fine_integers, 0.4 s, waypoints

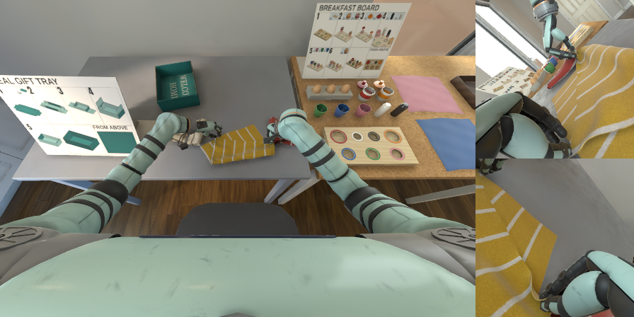R 446 -137 835, -17 -3 -98, 97 19 -18, 0, tips 12 35 105, 18 39 104, 3 38 105. L 488 93 817, 12 -32 -94, -32 88 -34, 6, tips 12 -30 104, 18 -49 106, 4 -49 105. Base. Head 0 60. Camera 94 0 1404, 43 0 -90, 0 -100 0
44579,-13688,83489,-19148,-23363,2040,0,1155,3521,10456,1778,3862,10431,309,3785,10531,48834,9295,81652,-5177,29834,-5259,631,1214,-2978,10435,1769,-4879,10557,355,-4859,10547,0,0,0,4,10518

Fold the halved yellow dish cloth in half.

44679,-13715,83347,-19116,-23478,1970,33,1753,6829,8504,1451,1820,9179,503,2704,9815,48790,9480,81372,-5190,29856,-5252,1479,1264,-2167,10619,1777,-4811,10568,351,-4878,10556,-2,-5,-1,1,10517
